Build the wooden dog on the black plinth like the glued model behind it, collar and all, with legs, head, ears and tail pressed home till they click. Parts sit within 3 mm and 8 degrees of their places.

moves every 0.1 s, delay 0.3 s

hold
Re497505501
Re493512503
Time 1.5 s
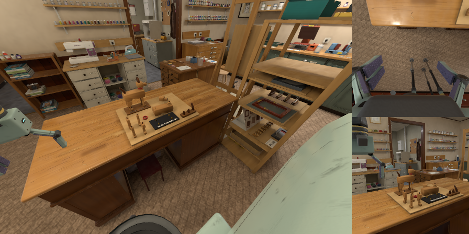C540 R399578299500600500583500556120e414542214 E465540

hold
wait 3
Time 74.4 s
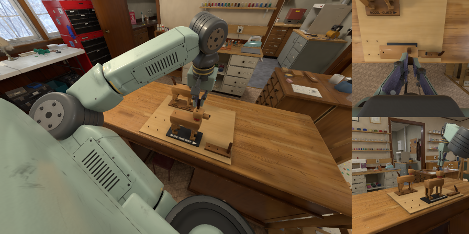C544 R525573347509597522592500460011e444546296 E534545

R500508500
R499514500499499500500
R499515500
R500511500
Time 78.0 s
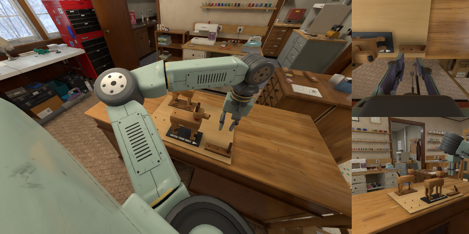C544 R557597332500600501592501460030e467542315 E534545

R512529494498500500500
R506515497
R502505499500500500500
hold
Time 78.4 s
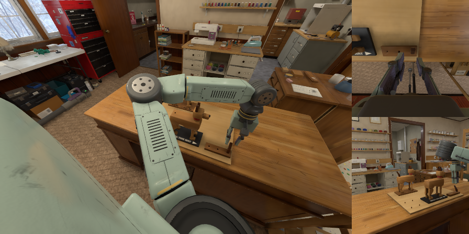C544 R568615327496600492592500460030e479550325 E534545

hold
R500508501
R500517501
R500523500
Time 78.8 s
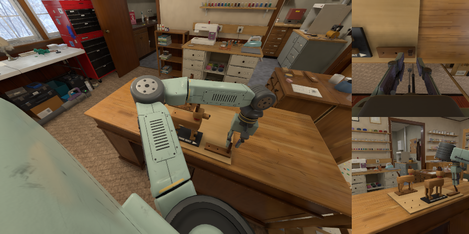C544 R569618326496600492592500460030e481552326 E534545

R500524500
R500522499
R500518499500500499470e500505501
R500510500
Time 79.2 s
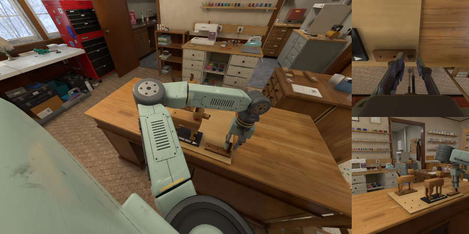C544 R569625327496600492592500460030e481555327 E534545

R499503501
hold
hold
hold
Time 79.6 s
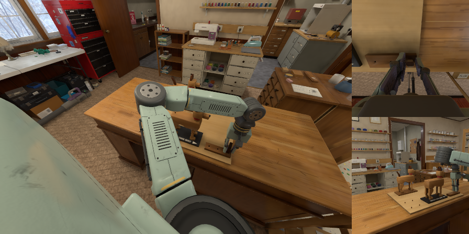C544 R569632326497600492592500460021e481557328 E534545

hold
hold
R500498500
R500491500
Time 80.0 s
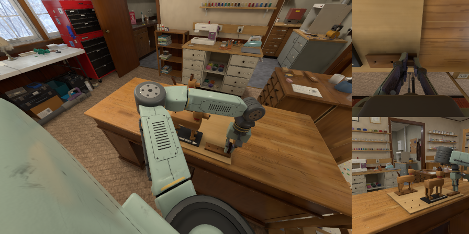C544 R568632327497600492592500460013e481557328 E534545

R499482501501499500500
R490474502501496500500
R479469502500491500500
R466464503500485500500
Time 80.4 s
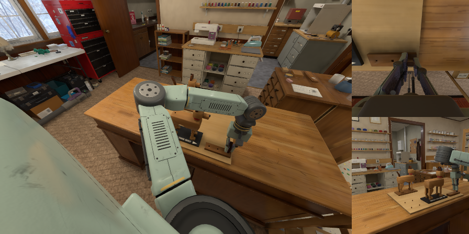C544 R568629327497600492592500460013e481557327 E534545

R458463504500480500500
R454464505501475500500e456498472
R453467507501472501500e459500471
R451468509501469501500
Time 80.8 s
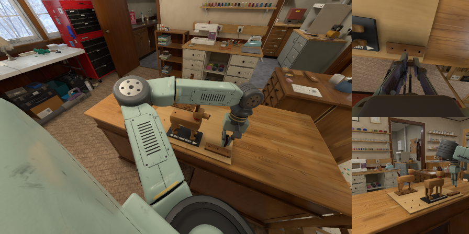C544 R558615328499600493597499476013e472550321 E534545

R452469510501468501500
R451470512501467501500
R451471515501467501500
R452474518501468501500e480500473
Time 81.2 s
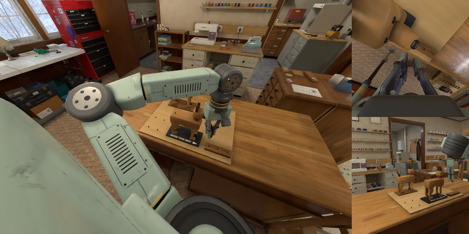C544 R538601331502600495598499518013e453547307 E534545

R452476522501469502500e485502479
R453481529501470502500e491496482
R456486534501472502500e496497491
R466497540501477502500e502503505
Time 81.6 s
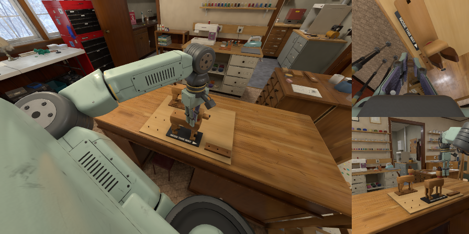C544 R517589338503600498578499562013e442543292 E534545

R477508544501481502500e506510518
R490516537501487501500e508512521
R500518526501492501500e507510517
R503513513
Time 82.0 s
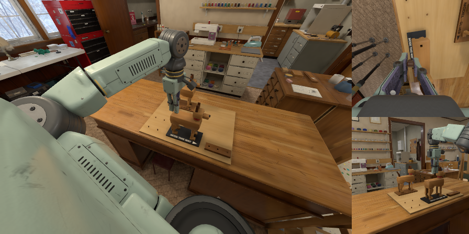C544 R500584353501600499549500587013e439543288 E534545

hold
hold
R501500500
R501500500500500500500
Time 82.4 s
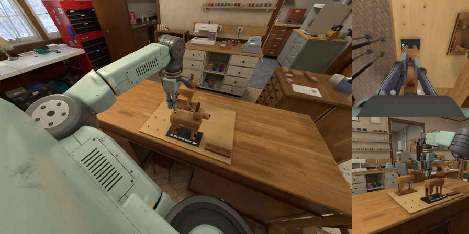C544 R499590362500600500540500592013e442547295 E534545

hold
R501503500
R501508499500499500500
R501511499
R500509500
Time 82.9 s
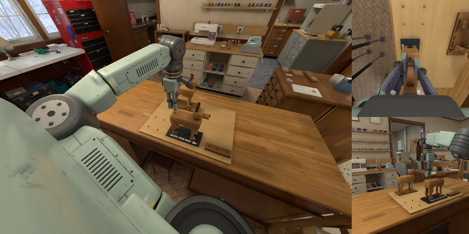C544 R499590362500600500540500592013e442547295 E534545

R500507500
R500507500
R500508500
R500508500
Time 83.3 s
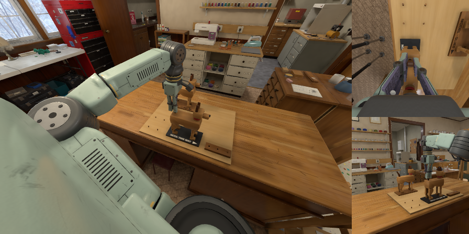C544 R499593362500600500539500592013e441549295 E534545

R501507500
R501508500
R501510500
hold
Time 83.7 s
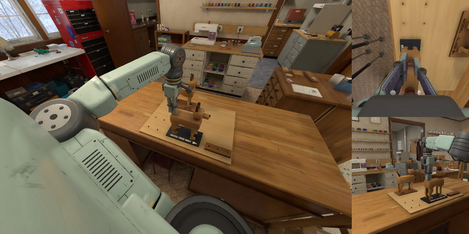C544 R499596362500600500539500592013e441550295 E534545

hold
R501510500
R501511500
R501512500
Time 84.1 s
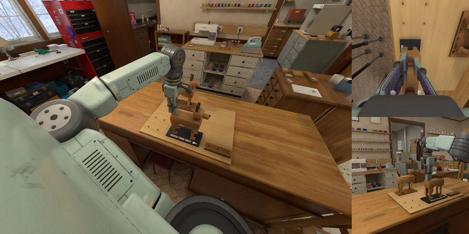C544 R499596363501600500539500592013e441550295 E534545

hold
hold
R501506500
R501501501500500500510
R501500500500500500509
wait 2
R500498501
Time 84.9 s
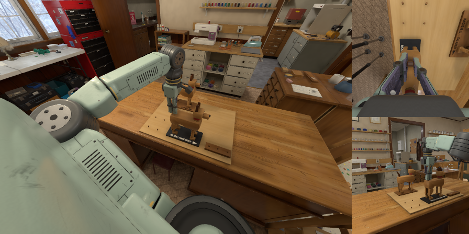C544 R499596362501600500539500592013e441550295 E534545

R500490501
R500480500
R500470500
R500465499500500500540
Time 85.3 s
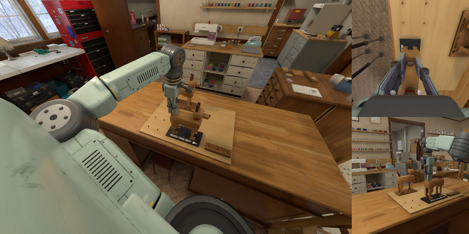C544 R499596362501600500539500592022e441550295 E534545

R501459495500500500540
R501456490500500500540e506487499
R501459483499500501540e503493499
R502469480499500501540e500499500
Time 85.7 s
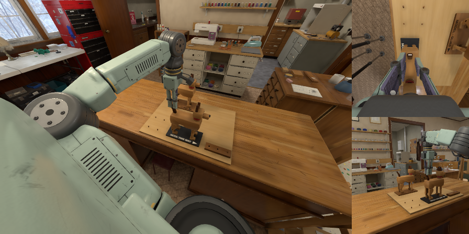C544 R499584362501600500539499592023e443545294 E534545

R502484482500500500540e497502498
R501497487500500500536
R500502493
hold
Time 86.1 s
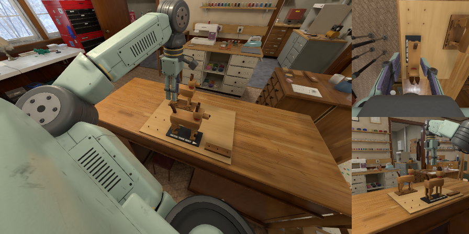C544 R500567356500600500539500592054e444541294 E534545

hold
hold
hold
hold
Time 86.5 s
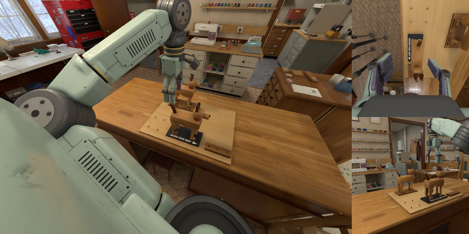C544 R500567352500600500539500592089e443542292 E534545

hold
hold
hold
hold
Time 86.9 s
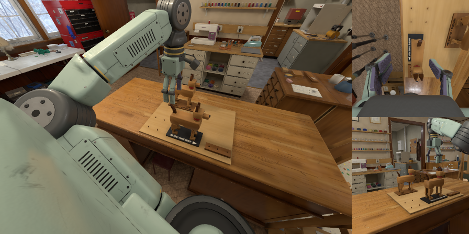C544 R500567352500600500539500592089e443542293 E534545

hold
hold
hold
hold
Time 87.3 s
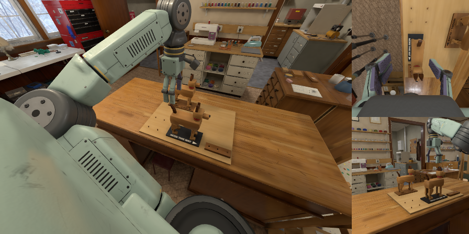C544 R500567352500600500539500592090e443542293 E534545

done
